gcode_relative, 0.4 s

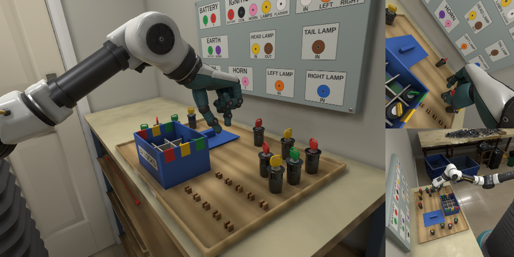R 609 -451 988, 16 -15 -98, 97 19 13, 6, tips 15 31 124, 15 62 126, 7 42 71, -10 41 63, -22 40 57. Base. Camera 318 -825 1163, 47 81 -35, 84 -54 -11

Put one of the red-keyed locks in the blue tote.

G91 G1 X40.0 Y-48.8 Z-12.9 A1.0 B0.7 C-18.8 S6.1
M100 (middle) 0.0 1.0 1.4
M100 (ring) 0.1 -1.4 1.2
M100 (little) 0.3 0.1 0.9
